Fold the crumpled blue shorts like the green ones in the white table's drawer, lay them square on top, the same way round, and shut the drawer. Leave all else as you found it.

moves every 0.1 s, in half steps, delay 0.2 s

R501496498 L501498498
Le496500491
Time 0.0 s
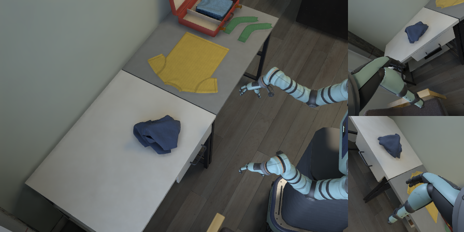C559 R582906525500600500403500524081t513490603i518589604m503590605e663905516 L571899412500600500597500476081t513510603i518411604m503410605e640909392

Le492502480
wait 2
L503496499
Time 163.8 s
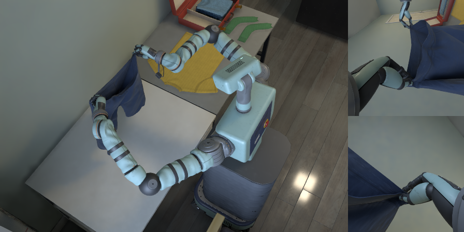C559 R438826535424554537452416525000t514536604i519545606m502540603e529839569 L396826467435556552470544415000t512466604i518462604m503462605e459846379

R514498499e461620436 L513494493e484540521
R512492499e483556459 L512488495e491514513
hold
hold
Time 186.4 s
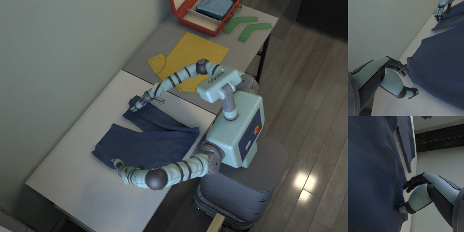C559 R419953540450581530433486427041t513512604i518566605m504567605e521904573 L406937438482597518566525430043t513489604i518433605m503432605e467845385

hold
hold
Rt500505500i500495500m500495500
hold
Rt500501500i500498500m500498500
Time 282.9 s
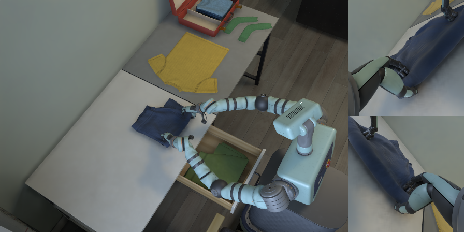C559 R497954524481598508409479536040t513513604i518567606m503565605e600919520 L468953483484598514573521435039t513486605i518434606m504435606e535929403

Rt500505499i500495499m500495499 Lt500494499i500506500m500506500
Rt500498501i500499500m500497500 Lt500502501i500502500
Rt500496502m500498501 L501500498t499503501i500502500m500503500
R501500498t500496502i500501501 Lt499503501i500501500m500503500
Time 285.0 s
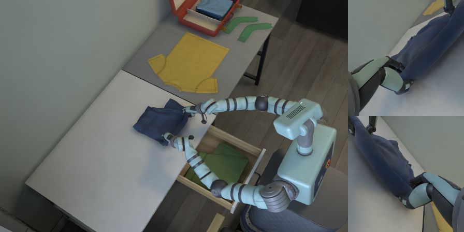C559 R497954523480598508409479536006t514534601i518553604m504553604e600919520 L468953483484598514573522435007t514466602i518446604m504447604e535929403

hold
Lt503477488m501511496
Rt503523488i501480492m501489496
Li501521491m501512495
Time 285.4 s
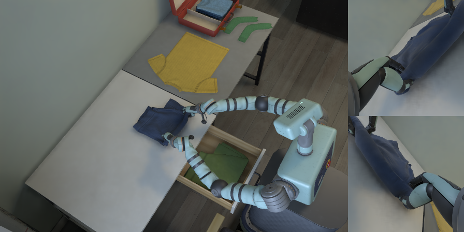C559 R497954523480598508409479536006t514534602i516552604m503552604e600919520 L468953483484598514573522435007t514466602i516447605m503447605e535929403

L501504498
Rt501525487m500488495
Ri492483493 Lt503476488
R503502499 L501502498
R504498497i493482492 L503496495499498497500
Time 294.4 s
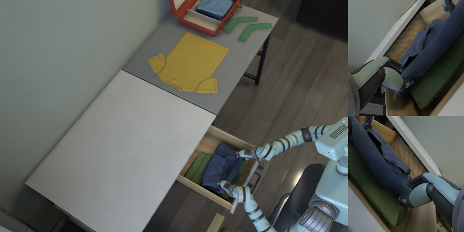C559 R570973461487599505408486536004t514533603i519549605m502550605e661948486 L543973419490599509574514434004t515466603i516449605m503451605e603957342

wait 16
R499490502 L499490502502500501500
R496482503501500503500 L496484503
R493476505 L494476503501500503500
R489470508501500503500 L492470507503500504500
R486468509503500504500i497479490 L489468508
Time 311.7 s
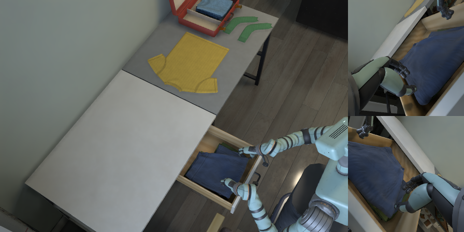C559 R575957459488599504408487536036t513515605i517563605m503563605e660948483 L548959416490599508574513434033t513483604i518437606m503438605e603957345

hold
hold
R509484505501498503500 L513482500502504501500t500497500i500504500m500503500
R517472511501496503500 L527468501503508504500t500495500i500506500m500504500
R526458523502492505500 L545460501504514505500m500504500
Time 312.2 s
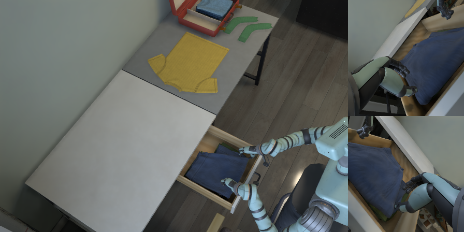C559 R575956460487599505408487536036t513515605i517563605m503563605e660948483 L549957416490599509573513433034t513484604i518437606m503437605e603957345

R534448534503490506500 L561458501504520505500t500496500i500506500m500504500
R536448542502492505500 L572474500506520506500t500496500i500506500m500504500
R534454547501492503500e523486542 L580496499509516505500i500506500m500504500
R531460548501492503500e526484545 L582510496511514506500t500496500i500506500m500504500
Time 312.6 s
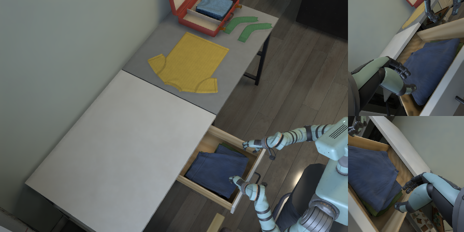C559 R582947467483598505406482530036t513515605i517563605m503563605e665948489 L561950417487598514564519425022t513478604i518445606m503443605e606958342

R531464548503494504500e528484540 L579518497510514507500t500496500i500506500m500504500e575508456
R535466550503494504500 L570526501511512508500t500496500i500506499m500504500e625516492
R534470552501494503500 L555530507515508510500t499496500i500507499m500504500e644510506
R531476548501496503500 L536528510518498514500t499496500i500506500m500504500e601494481
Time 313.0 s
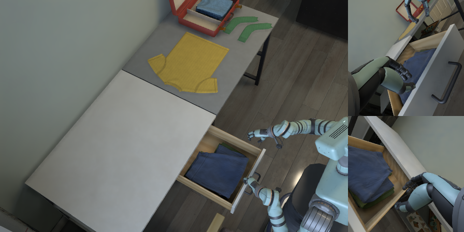C559 R588939477480598505405480524036t513515605i517563605m503563605e672944498 L578954417484596523554528421011t513474604i518452606m503448605e626961336

R527480539501498503500 L520528513518490517500t500496500m500504500e555486461
R522484532501498503500 L513530514520486518500t500495500m500505500e539486462
R520486531501498503500 L511528513521486516500t500495500m500505500e537486470
R520486531501498503500 L511526513521486516500t500495500m500505500e542486481
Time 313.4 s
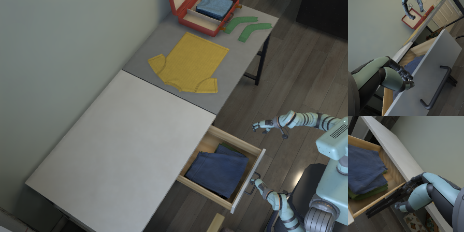C559 R594935487478597505405477522036t513515605i517563605m503563605e680941504 L583961420471589534554545429001t513469604i518458606m503453605e643959330

R520488526501498503500 L510528510520484518500t500496500m500502500e548486494
R517490523501500503500 L507530508522484518500t501491497i499506498m500502499e559486509
R514492521501500503500 L505530507520486518500t502480491i498514494m500506497
R509496514501498503500 L503524504515490515500t502487495i499509496m500504498
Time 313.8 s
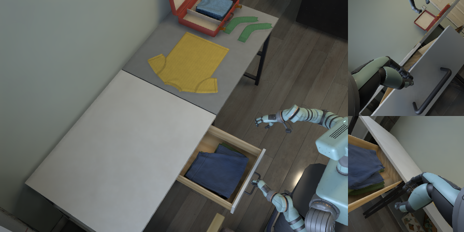C559 R598933493476597505405475520036t513515605i517563605m503563605e686940507 L584968423456578543555562444000t512465605i518458606m503457605e654956328

R505496507 L502518501510492510500t501498499i499503499m501500500
R504496502 L502508501506496506500t502499500i499501500m501499501
L501500498
Lt501497499m500501500
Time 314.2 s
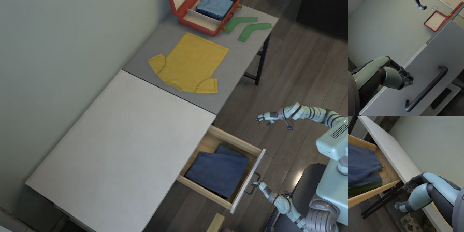C559 R599932496474597505405474519036t513515605i517563605m503563605e689939508 L585972424447571547553570453000t511465604i518459605m504458605e667953336

L499498497i500501499
R501498498
hold
hold
L498498499
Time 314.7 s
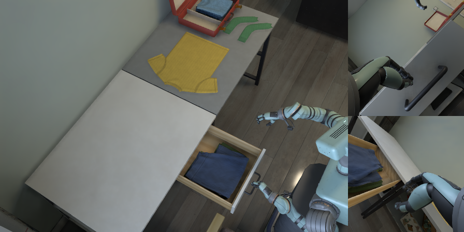C559 R599932496475597505405474519036t513515605i517563605m503563605e689940508 L584972424447571547553571453000t511466604i518460605m504458605e667953336

Li501500500
hold
hold
Lt501497499i500499500
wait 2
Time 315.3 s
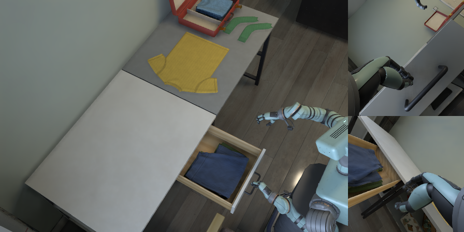C559 R599932496475597505405474519036t513515605i517563605m503563605e689940508 L584972424447571547553571453000t511466604i518460605m504458605e666953336

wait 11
Lt500498499
hold
hold
L495496502
L485496508502498501500t500497499
L474498515e468518513
L465498522500498500500e456522515
L460498524500496500500m500497501e453522520
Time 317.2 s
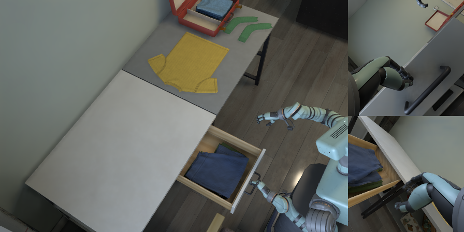C559 R600932496475597505405474519036t513515605i517563605m503563605e689940508 L581972426446570547553571454000t511466604i518460605m504461604e663955338

L456500527502496501500e449522523
L455500528e451518524
L456498527502498501500t500497498e455514528
L458498528m499496502e454514527
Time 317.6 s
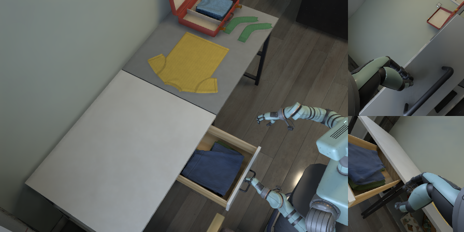C559 R599932496475597505405474519036t513515605i517563605m503563605e689940508 L572972432445569546553572456000t511467604i518460605m504462603e653959343

L458498528500498500500e449514523
L458498528499498502500e450510526
L456498527501498503500e452508527
L456498527502498501500e450506526
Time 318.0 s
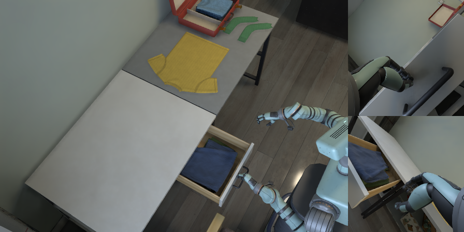C559 R600932496474597505405474519036t513515605i517563605m503563605e689940508 L563972438443569545553573457000t511468603i518461605m504462603e644961348

L456498527502498501500e452504527
L458498528500496500500t501496499e458502532
L458498528500496500500e456502531
L458498528i500499500e452500527
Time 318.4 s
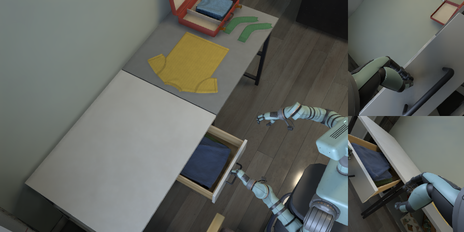C559 R599932496475597505405474519036t513515605i517563605m503563605e689939508 L555972443442568545554574459000t511468603i518461605m504462603e637962352

L458498528502498501500e448498525
L458498528e447494524
L458498528501498503500e447492524
L457498529e447490524
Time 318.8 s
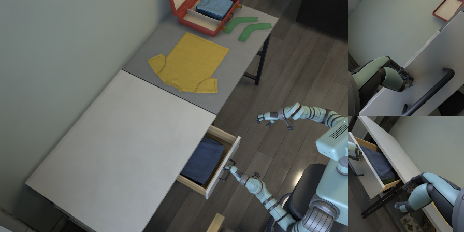C559 R599932496475597505405474519036t513515605i517563605m503563605e689940508 L545972449440567544554574461000t512468604i518461604m503463603e625962359

L457498529500498500500e446490525
L458498528500498500500e447488524
L458498528502498501500e447484524
L464496524e455484521
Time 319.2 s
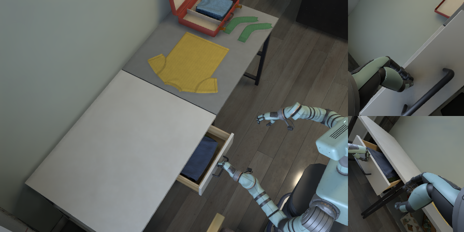C559 R599932496475597505405474519036t513515605i517563605m503563605e689940508 L536972455439566543554575462000t512468604i518461604m504463603e615960364

L474496518e464486517
L485496510e478492511
L494498503500500500500e490496506
Le494498503
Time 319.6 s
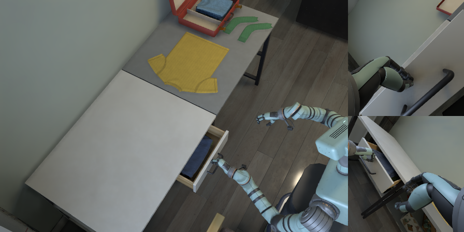C559 R599932496475597505405474519036t513515605i517563605m503563605e689940508 L531972459438566543554575463000t512468604i518461604m504463603e608957367

Lt500497498i501498500
hold
L493496505t500497499
L486498509500500500500e478490511
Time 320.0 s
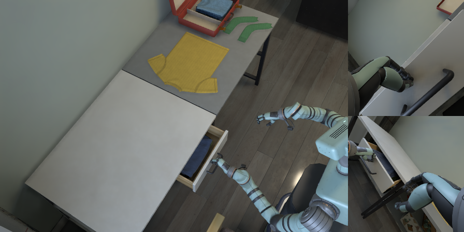C559 R600932496475597505405474519036t513515605i517563605m503563605e689940508 L531972459438566543554576463000t512468603i518461604m503462603e608957367

L478498516499498502500e466484513
L471498521e457480520
L467498523500498500500e456476524
L467498523500498500500e462474529
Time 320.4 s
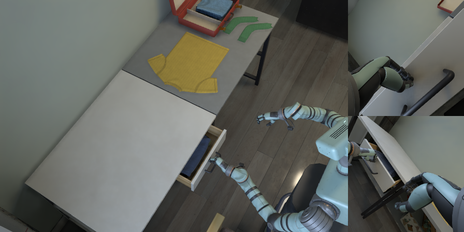C559 R600932496475597505405474519036t513515605i517563605m503563605e689940508 L527972461437565542554576464000t512468603i519461604m504463602e602955370

L465498522500498500500e469476533
L466498521500498500500e472474535
L468498522499498502500e473472538
L468496522499498502500
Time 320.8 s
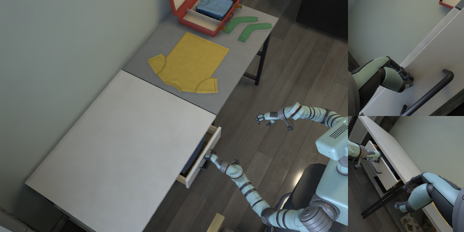C559 R600932496475597505405474519036t513515605i517563605m503563605e689940508 L519972466436565541555576465000t512468603i519461604m504463602e596950376

L472496519500498500500
L479496514i500499500
L489496508
hold
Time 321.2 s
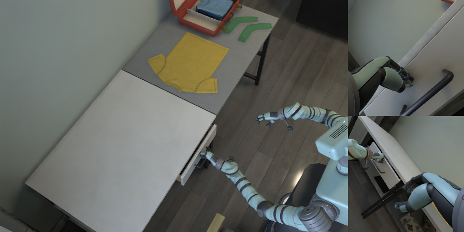C559 R599932496475597505405474519036t513515605i517563605m503563605e689940508 L514972470435564540555577466000t512468603i518461604m504463602e591945382

L499496502
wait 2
L496496503
L493498505
L492498507
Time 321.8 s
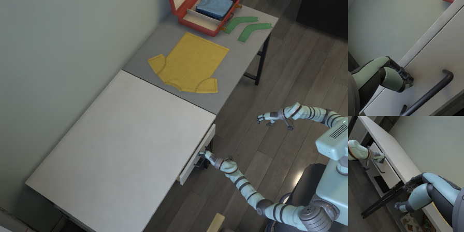C559 R599932496475597505405474519036t513515605i517563605m503563605e689940508 L513972470435564540555577466000t512468603i518462604m504463602e591944383

L493498505
L493496505
L493496505m500495502
L492498507
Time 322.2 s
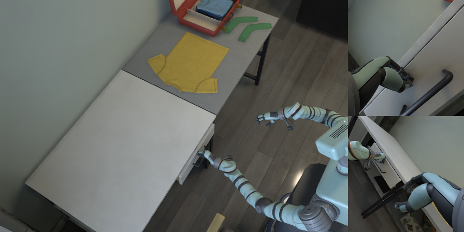C559 R599932496475597505405474519036t513515605i517563605m503563605e689940508 L512972471434564540555577466000t512468603i518462604m503463603e589942385

L493498505
L493496505
L491496504
L491496504
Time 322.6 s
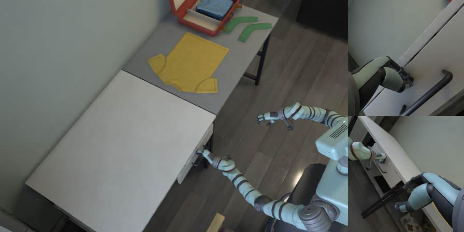C559 R599932496475597505405474519036t513515605i517563605m503563605e689940508 L510972473434564540555577466000t512468603i518462604m504463602e588940387

L493496505
L493496505
L493496505
L493496505
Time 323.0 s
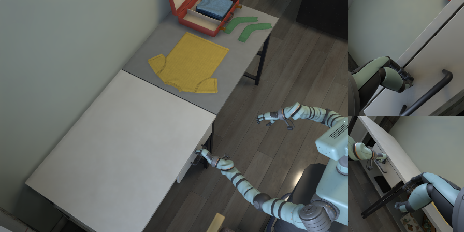C559 R599932496475597505405474519036t513515605i517563605m503563605e689940508 L508972474435564540555577467000t512468603i518461604m504463602e587937389

L490498506i500498501
L500498500500500500500
hold
hold
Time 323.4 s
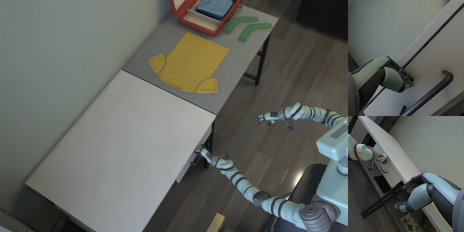C559 R600932495474597505405474519036t513515605i517563605m503563605e689940508 L508972474434563540554578467000t512469604i518462604m504464602e586936390

hold
hold
hold
L501496498499502497500
